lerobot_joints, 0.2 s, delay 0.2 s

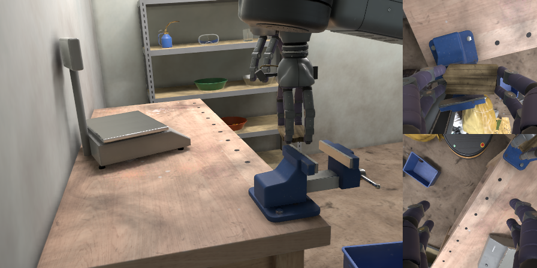R joints 103 26 -86 97 102 -98 -18, 616 7 278, 0 0 -100, 0 100 0, 151, tips 22 -87 176, 22 87 176, -22 87 176, -22 -87 176. L joints 126 68 -123 126 -80 83 6, 432 193 173, 1 0 -100, 68 -73 1, 97, tips 22 61 176, 22 -56 176, -22 -61 176, -22 61 176. Torso joints 674. Camera -66 954 447, 71 -64 -29, -68 -73 -6
{"right_j1.pos": 102.5, "right_j2.pos": 26.1, "right_j3.pos": -86.1, "right_j4.pos": 96.7, "right_j5.pos": 102.4, "right_j6.pos": -97.9, "right_j7.pos": -18.2, "right_grip.pos": 100, "right_thumb_x.pos": 22.1, "right_thumb_y.pos": -87.4, "right_thumb_z.pos": 176.0, "right_index_x.pos": 22.1, "right_index_y.pos": 87.2, "right_index_z.pos": 176.1, "right_middle_x.pos": -22.1, "right_middle_y.pos": 87.2, "right_middle_z.pos": 176.1, "right_ring_x.pos": -22.1, "right_ring_y.pos": -87.2, "right_ring_z.pos": 176.1, "left_j1.pos": 126.3, "left_j2.pos": 68.4, "left_j3.pos": -123.5, "left_j4.pos": 125.9, "left_j5.pos": -79.6, "left_j6.pos": 83.0, "left_j7.pos": 5.9, "left_grip.pos": 64, "left_thumb_x.pos": 22.1, "left_thumb_y.pos": 60.8, "left_thumb_z.pos": 176.0, "left_index_x.pos": 22.1, "left_index_y.pos": -55.7, "left_index_z.pos": 175.6, "left_middle_x.pos": -22.1, "left_middle_y.pos": -61.4, "left_middle_z.pos": 176.2, "left_ring_x.pos": -22.1, "left_ring_y.pos": 61.2, "left_ring_z.pos": 175.9, "t1.pos": 673.8}

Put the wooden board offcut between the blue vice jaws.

{"right_j1.pos": 102.5, "right_j2.pos": 26.1, "right_j3.pos": -86.2, "right_j4.pos": 96.7, "right_j5.pos": 102.3, "right_j6.pos": -97.9, "right_j7.pos": -18.2, "right_grip.pos": 100, "right_thumb_x.pos": 22.1, "right_thumb_y.pos": -87.4, "right_thumb_z.pos": 176.0, "right_index_x.pos": 22.1, "right_index_y.pos": 87.2, "right_index_z.pos": 176.1, "right_middle_x.pos": -22.1, "right_middle_y.pos": 87.2, "right_middle_z.pos": 176.1, "right_ring_x.pos": -22.1, "right_ring_y.pos": -87.2, "right_ring_z.pos": 176.1, "left_j1.pos": 125.2, "left_j2.pos": 72.9, "left_j3.pos": -122.3, "left_j4.pos": 135.2, "left_j5.pos": -82.0, "left_j6.pos": 84.2, "left_j7.pos": 25.4, "left_grip.pos": 55, "left_thumb_x.pos": 22.1, "left_thumb_y.pos": 55.6, "left_thumb_z.pos": 176.1, "left_index_x.pos": 22.1, "left_index_y.pos": -47.0, "left_index_z.pos": 175.6, "left_middle_x.pos": -22.1, "left_middle_y.pos": -52.9, "left_middle_z.pos": 176.7, "left_ring_x.pos": -22.1, "left_ring_y.pos": 52.3, "left_ring_z.pos": 176.4, "t1.pos": 674.6}
